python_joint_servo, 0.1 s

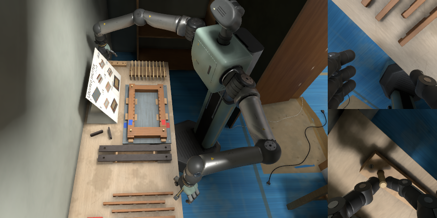R joints 88 48 -126 40 -68 24 -119, 546 -616 49, -7 -4 -100, -90 -42 8, 4, tips 0 -11 145, 23 81 144, 0 10 146, -23 82 143. L joints 107 76 -116 97 -80 3 -138, 454 504 136, 0 -1 -100, 36 -93 0, 72, tips 0 46 145, 23 -44 147, 0 -44 146, -23 -44 147. Torso joints 768. Base. Camera 778 745 1289, -30 -51 -81, -91 40 9
right.servo_j([1.538, 0.846, -2.192, 0.690, -1.180, 0.427, -2.076])
right.gripper.move(0.004)
right.move_thumb(0.000, -0.011, 0.145)
right.move_index(0.023, 0.081, 0.144)
right.move_middle(0.000, 0.010, 0.146)
right.move_ring(-0.023, 0.082, 0.143)
left.servo_j([1.863, 1.332, -2.022, 1.698, -1.395, 0.053, -2.415])
left.gripper.move(0.072)
left.move_thumb(0.000, 0.046, 0.145)
left.move_index(0.023, -0.044, 0.147)
left.move_middle(0.000, -0.044, 0.146)
left.move_ring(-0.023, -0.044, 0.147)
torso.move(0.768)
base.move(0.000, 0.000, 0.000)

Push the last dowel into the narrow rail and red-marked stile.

right.servo_j([1.578, 0.870, -2.189, 0.730, -1.209, 0.405, -2.078])
right.gripper.move(0.000)
right.move_thumb(0.000, 0.001, 0.139)
right.move_index(0.023, 0.080, 0.145)
right.move_middle(0.000, -0.008, 0.138)
right.move_ring(-0.023, 0.079, 0.145)
left.servo_j([1.864, 1.333, -2.022, 1.698, -1.395, 0.052, -2.415])
left.move_thumb(0.000, 0.047, 0.145)
left.move_index(0.023, -0.045, 0.147)
left.move_middle(0.000, -0.044, 0.147)
left.move_ring(-0.023, -0.045, 0.147)
